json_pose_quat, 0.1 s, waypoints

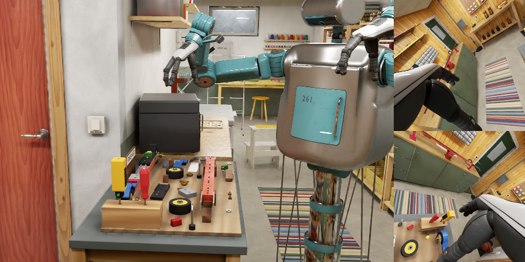R 482 -299 1361, 0 0 -100, 100 0 0, 96, tips 15 -12 123, 21 106 124, 4 106 125. L 458 312 1428, 17 -5 -98, -95 25 -17, 96, tips 15 12 123, 21 -106 124, 4 -106 125. Base. Camera 1401 788 1495, -66 -72 -21, -74 67 1
{"right": {"position": [0.482, -0.299, 1.361], "rotation": [0.000, 0.707, 0.707, 0.000], "gripper": 0.096, "thumb": [0.015, -0.012, 0.123], "index": [0.021, 0.106, 0.124], "middle": [0.004, 0.106, 0.125]}, "left": {"position": [0.458, 0.312, 1.428], "rotation": [0.052, -0.609, 0.789, -0.070], "gripper": 0.096, "thumb": [0.015, 0.012, 0.123], "index": [0.021, -0.106, 0.124], "middle": [0.004, -0.106, 0.125]}, "base": [0.000, 0.000, 0.000]}

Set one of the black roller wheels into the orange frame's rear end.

{"right": {"position": [0.483, -0.299, 1.326]}, "left": {"position": [0.459, 0.312, 1.394], "rotation": [0.054, -0.608, 0.789, -0.072]}}
